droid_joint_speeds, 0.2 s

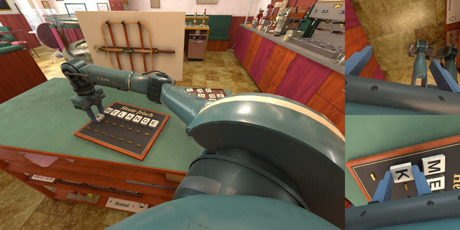R joints 79 28 -68 59 -107 99 13, 601 -241 38, 0 0 -100, 24 -97 0, 37. L joints 4 111 16 124 119 -94 37, 309 349 190, 0 0 -100, 0 -100 0, 110. Torso joints 266. Base. Head -55 40. Camera 78 -70 413, 44 -63 -64, -82 -57 0

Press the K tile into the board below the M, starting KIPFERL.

[-0.07, -0.01, -0.02, -0.04, -0.02, -0.09, -0.03, 0.76, -0.03, 0.02, 0.01, -0.01, 0.01, 0.02, 0.00, 0.00, 0.000, 0.000, 0.000, 0.00, 0.00, 0.00]
